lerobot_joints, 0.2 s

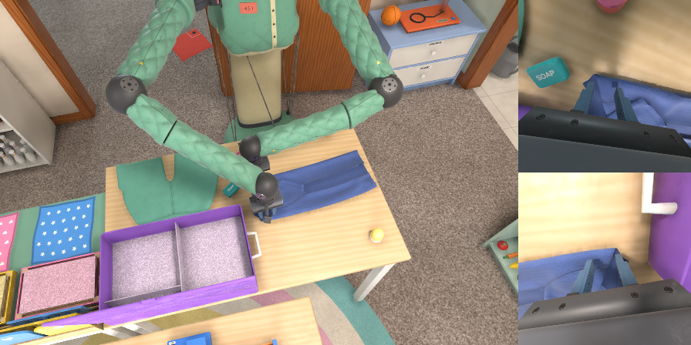R joints 94 28 -122 90 -87 60 54, 825 -118 826, 0 0 -100, 10 -99 0, 38. L joints 72 16 -95 98 71 -83 90, 670 -134 824, 0 0 -100, -10 99 0, 37. Torso joints 728. Base. Camera 1386 -186 2048, -52 5 -85, 18 98 -5
{"right_j1.pos": 93.6, "right_j2.pos": 28.5, "right_j3.pos": -121.5, "right_j4.pos": 89.8, "right_j5.pos": -86.8, "right_j6.pos": 60.1, "right_j7.pos": 53.8, "right_grip.pos": 35, "left_j1.pos": 72.4, "left_j2.pos": 15.9, "left_j3.pos": -95.2, "left_j4.pos": 98.3, "left_j5.pos": 71.1, "left_j6.pos": -82.7, "left_j7.pos": 90.5, "left_grip.pos": 34, "t1.pos": 728.3, "forward.pos": 0.0, "left.pos": 0.0, "turn_left.pos": 0.0}

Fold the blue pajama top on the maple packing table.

{"right_j1.pos": 93.5, "right_j2.pos": 28.2, "right_j3.pos": -122.3, "right_j4.pos": 89.7, "right_j5.pos": -86.7, "right_j6.pos": 59.2, "right_j7.pos": 54.0, "right_grip.pos": 35, "left_j1.pos": 72.6, "left_j2.pos": 15.8, "left_j3.pos": -96.1, "left_j4.pos": 98.0, "left_j5.pos": 71.1, "left_j6.pos": -81.9, "left_j7.pos": 90.4, "left_grip.pos": 34, "t1.pos": 728.2, "forward.pos": 0.0, "left.pos": 0.1, "turn_left.pos": 0.0}
